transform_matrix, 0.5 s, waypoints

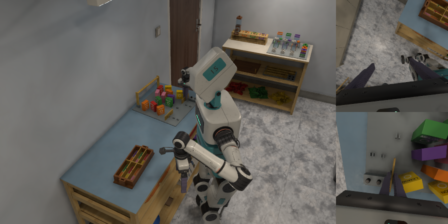R 75 -753 46, 0 0 -100, 76 -65 0, 12. L 330 400 376, 0 0 -100, 0 -100 0, 128. Base. Camera 498 1281 1481, -10 -79 -61, -99 15 -2
right matrix: 0.654 0.756 -0.002 0.075 0.756 -0.654 0.004 -0.753 0.002 -0.004 -1.000 0.046; gripper: 0.012
left matrix: 1.000 0.001 0.000 0.330 0.001 -1.000 -0.001 0.400 0.000 0.001 -1.000 0.376; gripper: 0.128
base: 0.000 0.000 0.000

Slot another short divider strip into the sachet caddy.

right matrix: 0.656 0.755 -0.001 0.075 0.755 -0.656 0.001 -0.753 0.000 -0.002 -1.000 0.043; gripper: 0.009
